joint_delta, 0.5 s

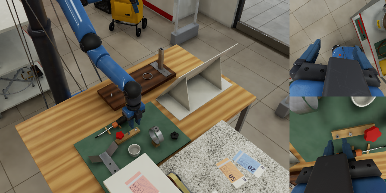R joints 58 34 51 0 -85 3, 367 -682 64, 0 0 -100, -88 -48 0, 27. L joints 0 3 118 0 -105 -7, 485 216 183, 26 0 -97, -12 -99 -3, 94. Torso joints 817. Base. Camera 316 -1479 1073, 9 69 -72, 99 -14 -1

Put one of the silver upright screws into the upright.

R499503494500504501500 B500500500
